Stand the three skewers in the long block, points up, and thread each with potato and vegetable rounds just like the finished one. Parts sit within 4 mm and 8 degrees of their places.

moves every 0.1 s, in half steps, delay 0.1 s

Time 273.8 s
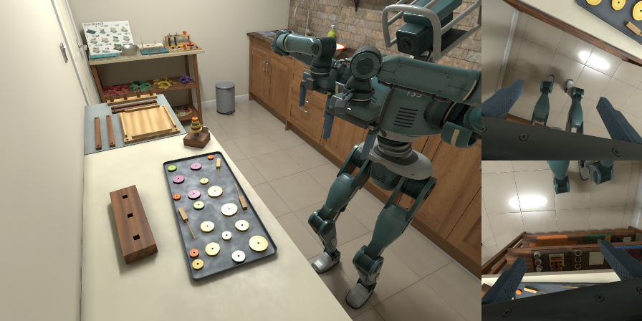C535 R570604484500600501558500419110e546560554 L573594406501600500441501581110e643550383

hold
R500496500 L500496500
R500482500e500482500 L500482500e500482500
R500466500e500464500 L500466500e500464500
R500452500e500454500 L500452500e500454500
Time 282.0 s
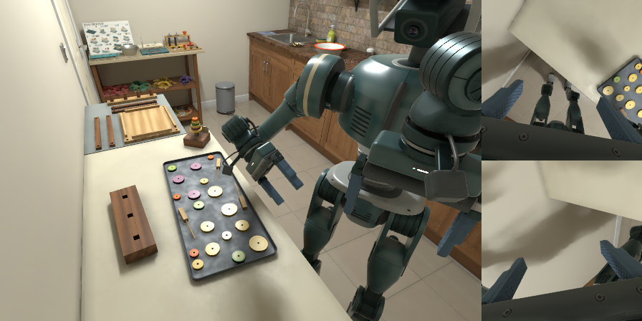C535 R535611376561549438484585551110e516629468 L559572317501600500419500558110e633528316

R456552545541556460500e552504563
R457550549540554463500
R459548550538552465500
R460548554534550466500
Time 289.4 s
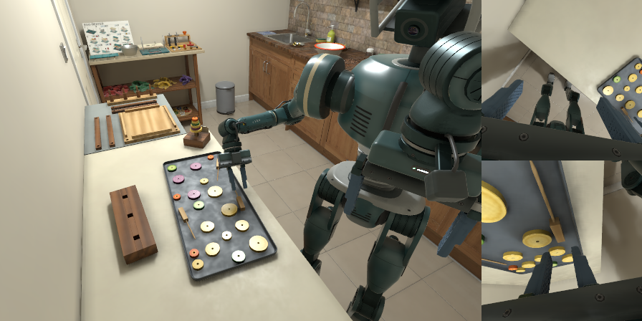C535 R504654431520574436596499529030e555616508 L559572317501600500419501558110e633528316

R499512498500500500497
R498528499
R498546499
R498556501
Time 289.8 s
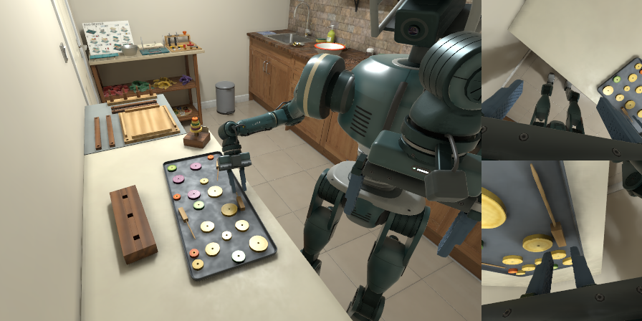C535 R504657431520574436596499529027e555617508 L559572317501600500419501558110e633528316

R500548500
R500530500
R500514500
hold
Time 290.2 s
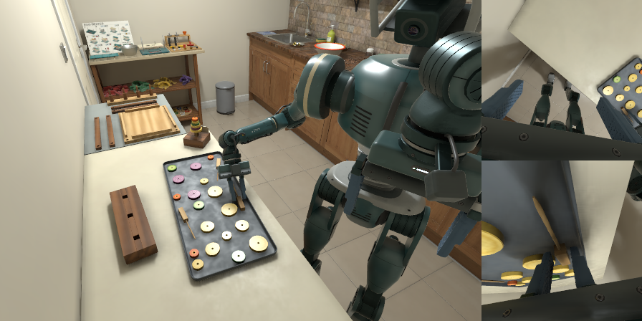C535 R504666430520574436596499529027e556619506 L559572317501600500419501558110e633528316

hold
R500500500500500500473
hold
hold
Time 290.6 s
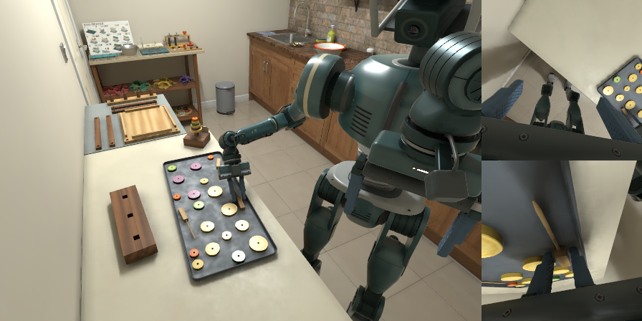C535 R504666431520574436596499529021e556619506 L559572317501600500419501558110e633528316

hold
hold
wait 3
R500484500
R498464501
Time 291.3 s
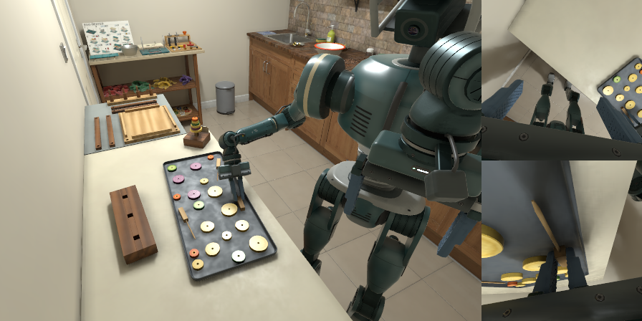C535 R504666430520574436596499529015e556619506 L559572317501600500419501558110e633528316

R490444501504494501500
R475436500509488502500
R450454497511480503500
R426482495514472505500
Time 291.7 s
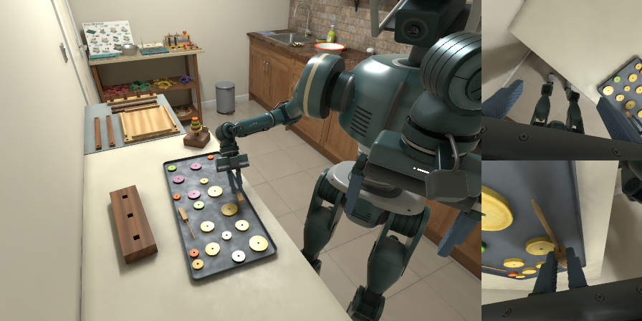C535 R501656431522577439595499533015e550616508 L559572317501600500419500558110e633528316

R411502492514468507500
R407510492513466509500e383476463
R414508496513466509500e396472459
R422502502513464509500
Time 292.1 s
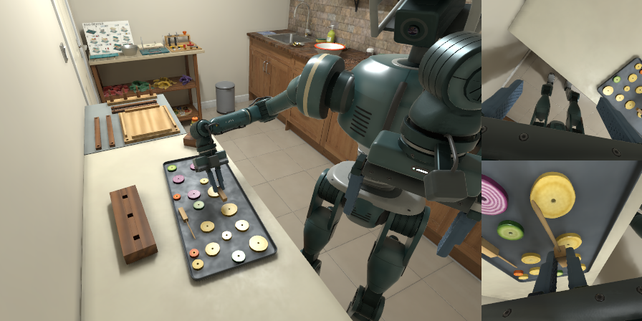C535 R484655429531583453585499553015e525611503 L559572317501600500419501558110e633528316

R432498508511464511500
R441494511509466512500
R448490514512466513500
R453488517512466513500
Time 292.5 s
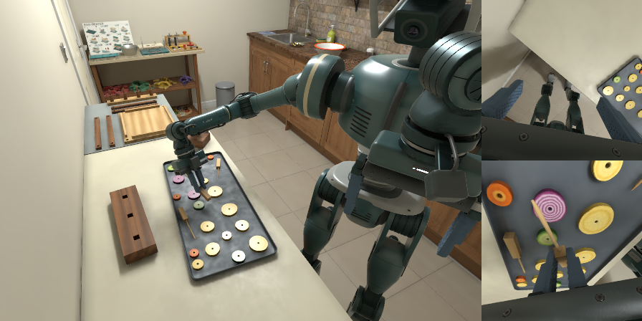C535 R469655431535588469568499573015e508603495 L559572317501600500419501558110e633528316

R457486518510468516500
R459484517508468516500
R463484516509468518500
R463482518509468518500e485478491
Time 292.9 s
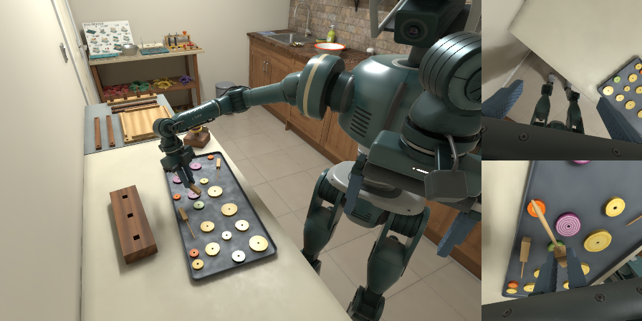C535 R460652434531594484548499588015e500595491 L559572317501600500419501558110e633528316

R465482516508468521500
R464482514506468521500
R466484513506470523500
R464482512504470524500
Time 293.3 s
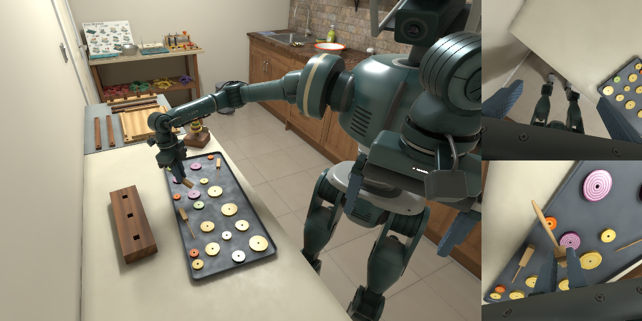C535 R452649438519598495526500596015e497590490 L559572317501600500419501558110e633528316

R463482510504472524500
R462482506503472526500
R461484502501472527500
R461486500499474529500
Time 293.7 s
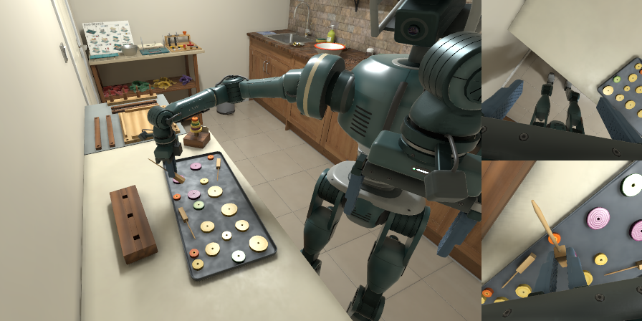C535 R444645440502600500505500600015e497586492 L559572317501600500419501558110e633528316

R458488497497476530500
R455490493497476530500
R452490490496478530500
R451490486494478533500
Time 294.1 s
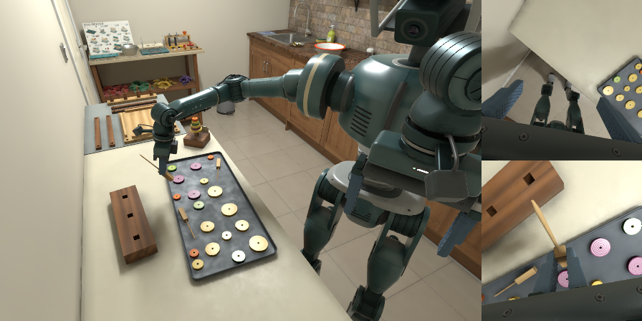C535 R435642439481598497486500599015e498586494 L559572317501600500419501558110e633528316

R448492483492480533500
R447494479492482533500
R444498476490484532500
R441500472488482532500
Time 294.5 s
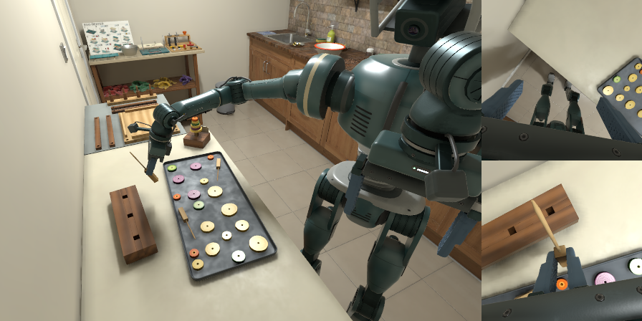C535 R424640436460591488472500596015e500589495 L559572317501600500419501558110e633528316

R438498471486482533500
R438498471486482533500
R446504475489484528500
R454512481490486523500
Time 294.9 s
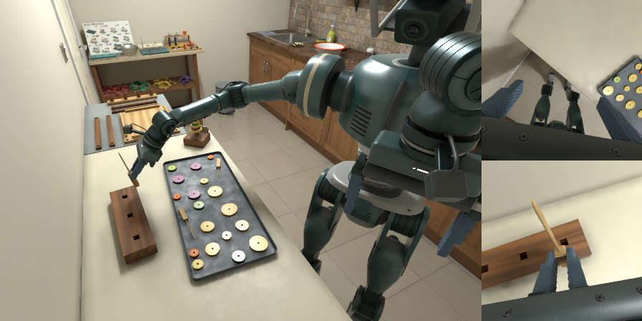C535 R412640429442577474459501591015e500593493 L559572317501600500419501558110e633528316

R465522486492488517500
R480526493494492510500
R491516496
R498506499498498501500
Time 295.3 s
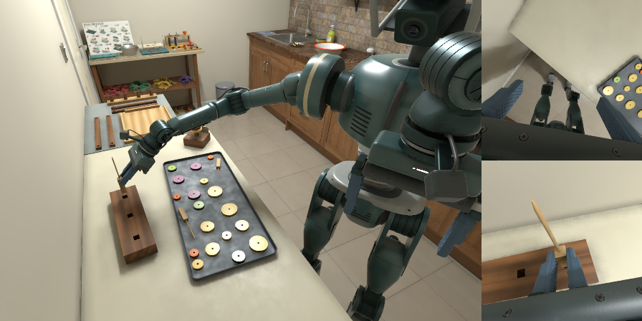C535 R404644426436568464451500587015e500597489 L559572317501600500419501558110e633528316

R500500500
hold
hold
R500508500
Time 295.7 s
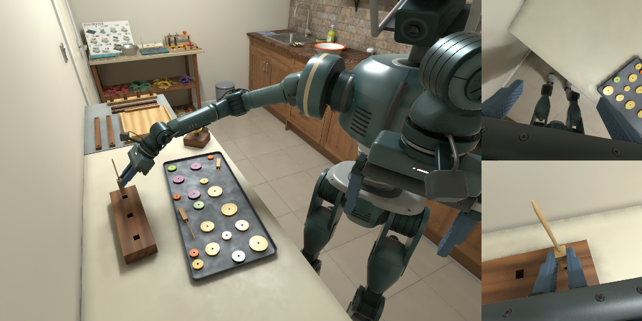C535 R404645426436567463451501587015e500598489 L559572317501600500419501558110e633528316

R500516500
R500520500
R501518502
R501516502
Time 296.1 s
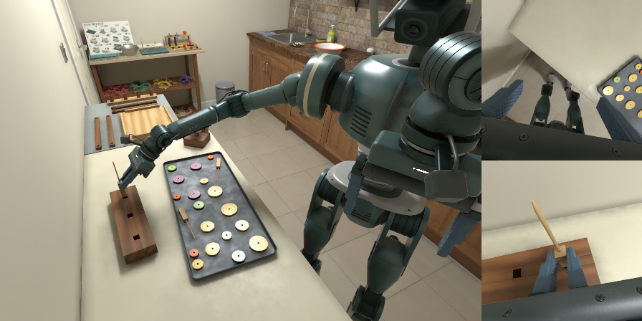C535 R404648426436567463451501587015e500599488 L559572317501600500419501558110e633528316

R500514500
R500510500
R500508500502500499500
hold
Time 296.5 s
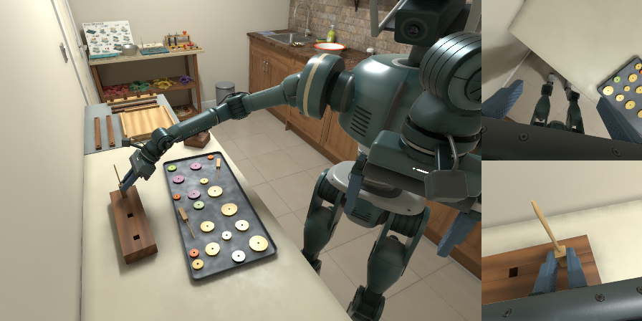C535 R404651426436567463451501587015e501601488 L559572317501600500419501558110e633528316

hold
hold
R500508500
R500516500
R500522500
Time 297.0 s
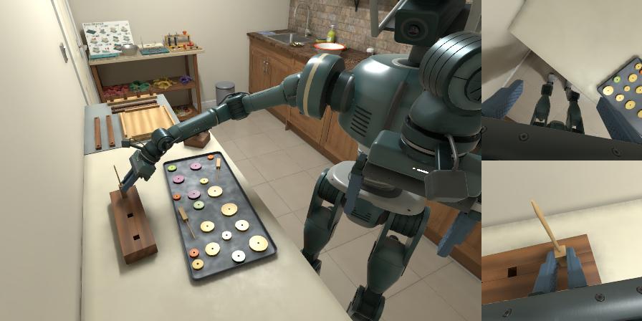C535 R404652426436568463451500587015e500601487 L559572317501600500419501558110e633528316

R500524500
R500520500
R500514500500500500515
hold
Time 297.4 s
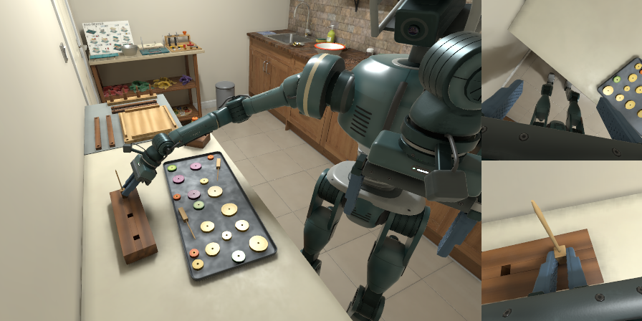C535 R404656426436568463451500587015e501603486 L559572317501600500419501558110e633528316

hold
hold
hold
hold
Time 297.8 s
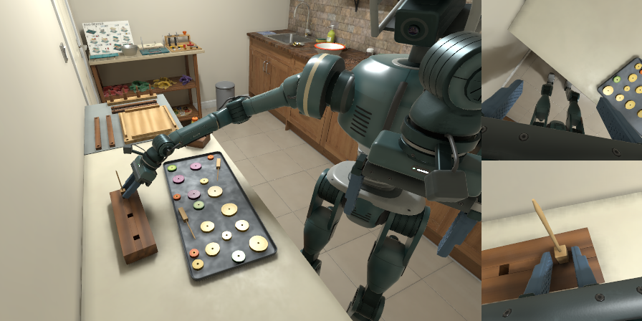C535 R404657426436568463450500587030e501604485 L559572317501600500419501558110e633528316

hold
hold
R501498502
R508488506
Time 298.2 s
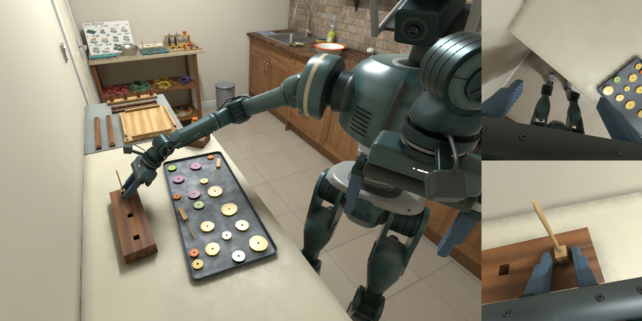C535 R404657426436568463450500587030e501604485 L559572317501600500419501558110e633528316

R519472509500498500500
R536456511501492498500
R552450507504486493500
R552466493509476487500
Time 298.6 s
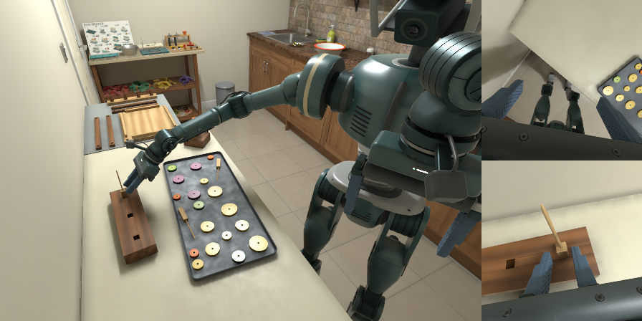C535 R408652428437568462449500586030e502599491 L559572317501600500419501558110e633528316

R546490479512470484500
R539502477512466482500
R539506477514466482500
R539504477515466486500
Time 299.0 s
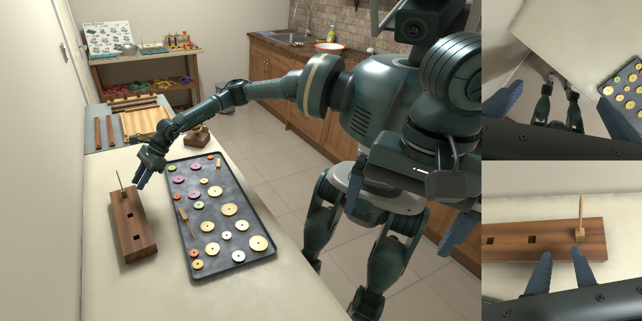C535 R418648426453577457433500574030e501590495 L559572317501600500419501558110e633528316

R539504477515468488493e486490487
R538506480517468487500
R536504480517466487500
R537504482518466489500
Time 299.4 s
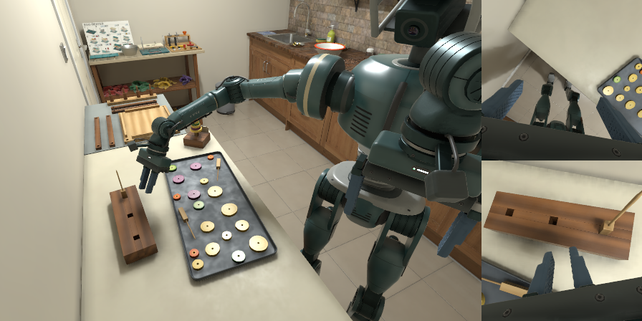C535 R426649421472586457417500556023e497587492 L559572317501600500419501558110e633528316

R539506482518466491500
R539506483518468491500
R537504484519468493500
R537504484521468494500
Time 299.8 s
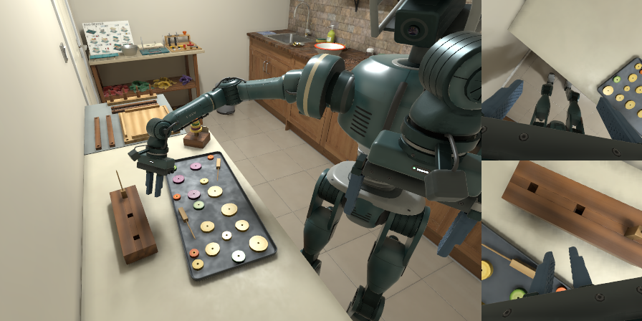C535 R434650417488593464406501534023e495587488 L559572317501600500419501558110e633528316

R537504484521466494500
R538504486522466496500
R536504488520468499500
R534504489520468499500
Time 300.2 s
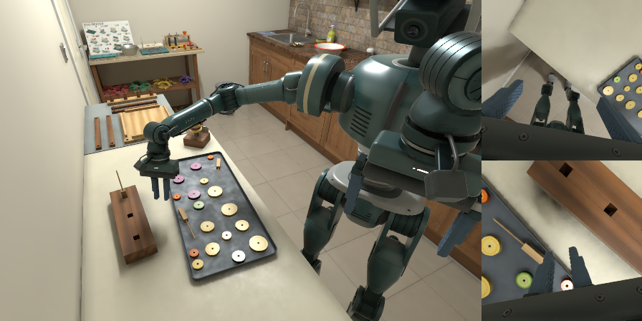C535 R442650414498597477400501510023e493590482 L559572317501600500419501558110e633528316

R534504487520466499500
R534504487521468501500
R534502489519468503500
R534502489520466505500
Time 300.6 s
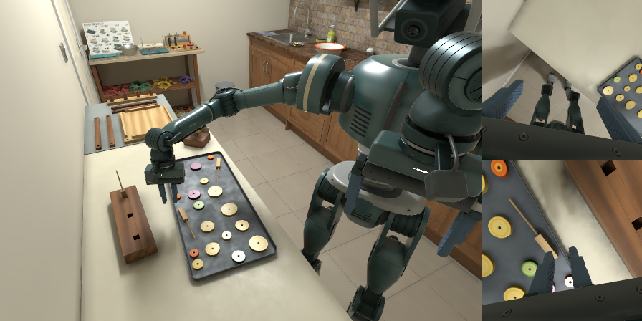C535 R449651411502600492401501486023e491593477 L559572317501600500419501558110e633528316

R534502489520466505500
R532504487520468507500
R530508488519470508500
R520516491512478505500
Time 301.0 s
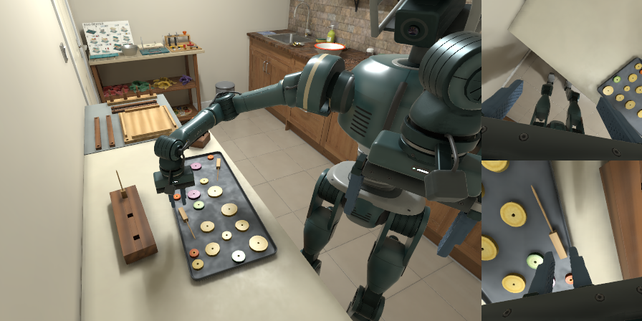C535 R456652409498600507408501462023e490595473 L559572317501600500419501558110e633528316

R513524494507488502500
R504518499
hold
R500502500500500500500
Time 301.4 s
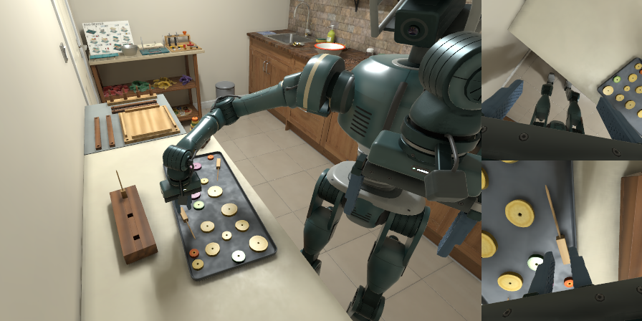C535 R460655407494599513412501452023e490597470 L559572317501600500419501558110e633528316

hold
R500502500
R500512500
R502526499
R502546499
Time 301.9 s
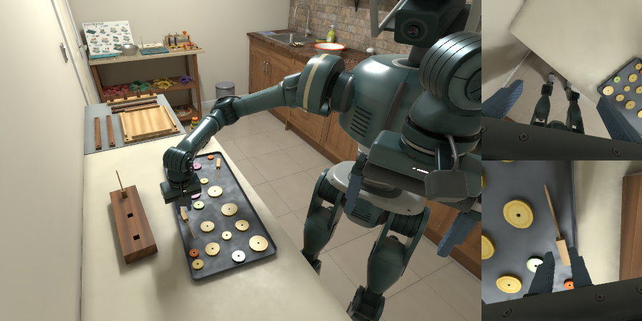C535 R460657407494599513412501452023e490598470 L559572317501600500419501558110e633528316

R500556500500498500500
R501548502
R500530500
R500514500
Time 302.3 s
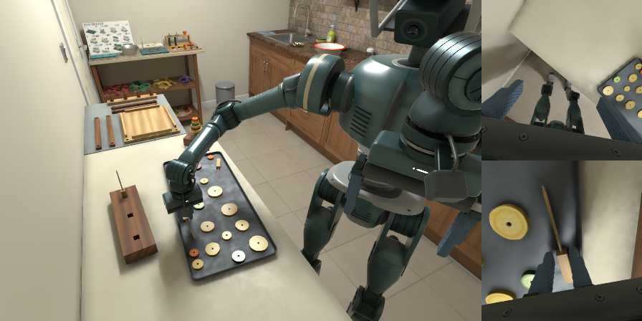C535 R460667407494599513413501451023e492601469 L559572317501600500419501558110e633528316

hold
hold
R500500500500500500477
hold
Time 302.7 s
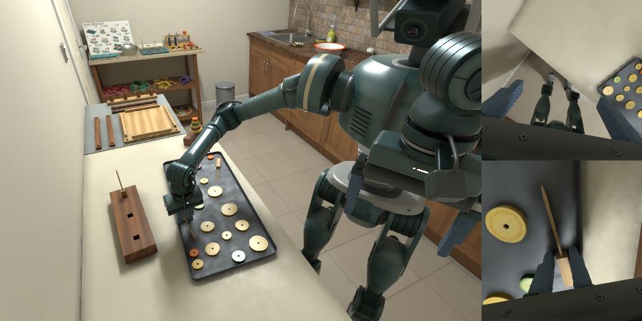C535 R460668407494599513413501451021e492602469 L559572317501600500419501558110e633528316

hold
hold
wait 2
R500484500
R500464500498502499500
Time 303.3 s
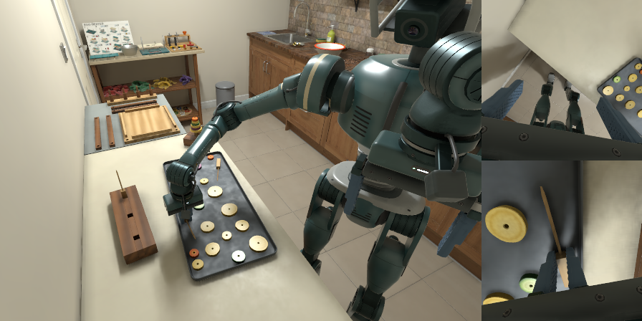C535 R460668407494599513413501451015e492602469 L559572317501600500419501558110e633528316

R495440497493506498500e495482514
R493430498486510493500e494478518
R492446500479514489500
R489470505471514485500
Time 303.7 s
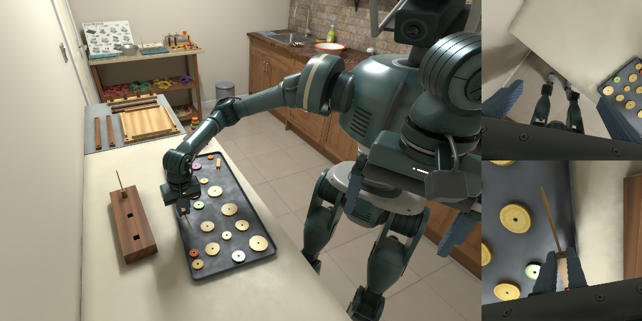C535 R459657407497600508411500455015e491598472 L559572317501600500419501558110e633528316

R488484509467514484500
R487488512465512486500
R485490512466512488500
R484490510466510488500
